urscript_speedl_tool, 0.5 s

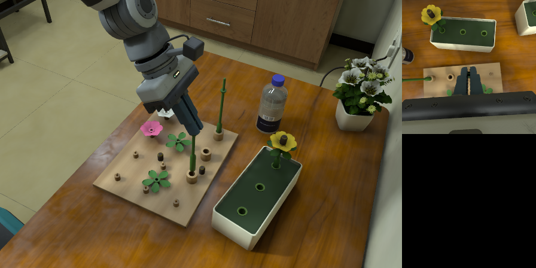R 7 459 463, 47 85 -22, -43 1 -90, 4. Camera 631, 3 72 69, 100 -4 0

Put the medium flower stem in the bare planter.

speedl(in_tool([0.138, 0.060, -0.007, -0.10, 0.00, 0.16]), a=5)
rq_move(255)
